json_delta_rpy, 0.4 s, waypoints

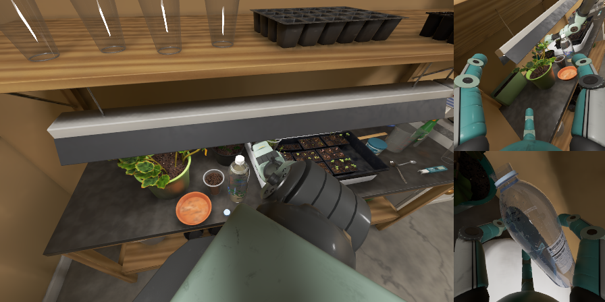R 474 -841 122, 50 -75 -44, -59 -66 46, 79, tips 0 -43 146, 49 31 146, -39 15 146. L 523 125 391, 0 -100 -7, -100 0 -5, 142, tips 0 82 147, 71 -41 147, -71 -41 147. Camera 72 -69 719, 40 -58 -71, -82 -57 0

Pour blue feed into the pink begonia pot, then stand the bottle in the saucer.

{"right": {"position": {"x": -0.1, "y": 0.1, "z": 0.6}, "rotation": {"roll": -0.2, "pitch": 0.2, "yaw": 0.0}, "grip": 0.45, "thumb": {"thumb_x": 0.0, "thumb_y": 8.4, "thumb_z": -1.3}, "index": {"index_x": -19.7, "index_y": -13.8, "index_z": -2.0}, "middle": {"middle_x": 12.4, "middle_y": 1.1, "middle_z": -1.7}}, "left": {"position": {"x": 0.0, "y": 0.2, "z": 0.0}, "rotation": {"roll": -0.1, "pitch": -0.1, "yaw": 0.0}}}
